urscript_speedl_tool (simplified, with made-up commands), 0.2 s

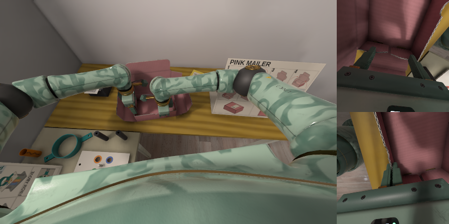R -26 540 281, 0 100 0, -14 0 99, 2. L -185 521 323, 1 100 -1, 17 -1 -99, 82. Base. Head -8 62. Camera 1378, 0 88 47, 100 0 0

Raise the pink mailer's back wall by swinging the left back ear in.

right: speedl(in_tool([-0.001, -0.001, -0.008, 0.00, 0.00, 0.00]), a=5)
right: rq_move(255)
left: speedl(in_tool([0.000, 0.000, 0.000, 0.02, -0.01, 0.01]), a=5)
left: rq_move(63)
set_base([0.000, 0.000, 0.00])
set_head([0.00, 0.00])
